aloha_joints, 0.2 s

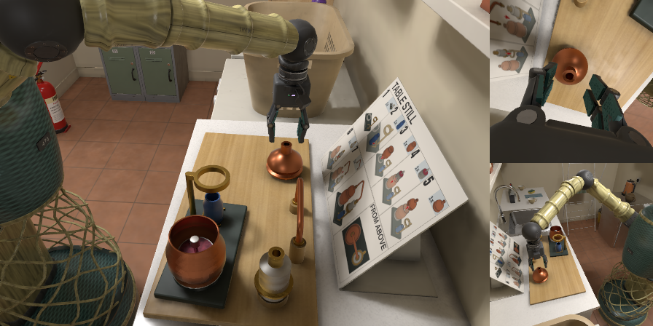R joints 129 9 45 76 -41 -72 129, 845 12 140, -1 -1 -100, -100 -6 1, 60. Torso joints 557. Camera 798 -751 647, -6 78 -63, 100 8 1
[2.249, 0.166, 0.785, 1.335, -0.714, -1.259, 2.251, 0.53, 0.557]

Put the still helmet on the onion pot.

[2.249, 0.166, 0.784, 1.335, -0.716, -1.250, 2.253, 0.53, 0.557]
